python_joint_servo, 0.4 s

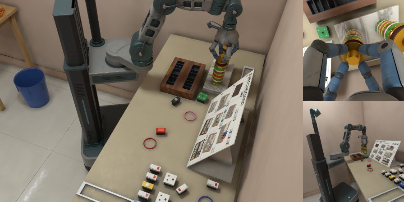R joints 46 -35 15 86 0 79 -12, 562 -194 216, 0 0 -100, 100 1 0, 38, tips 0 -29 158, 29 0 157, 0 28 157, -28 0 157. Torso joints 522. Base. Camera 82 -1279 1134, 8 67 -74, 99 -12 0
arm.servo_j([0.800, -0.608, 0.268, 1.496, 0.003, 1.373, -0.202])
arm.gripper.move(0.038)
arm.move_thumb(0.000, -0.029, 0.158)
arm.move_index(0.029, 0.000, 0.157)
arm.move_middle(0.000, 0.028, 0.157)
arm.move_ring(-0.028, 0.000, 0.157)
torso.move(0.522)
base.move(0.000, 0.000, 0.000)

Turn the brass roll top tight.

arm.servo_j([0.899, -0.734, 0.311, 1.433, -0.019, 1.394, -1.047])
arm.gripper.move(0.039)
arm.move_index(0.028, 0.000, 0.157)
arm.move_middle(0.000, 0.029, 0.157)
torso.move(0.521)
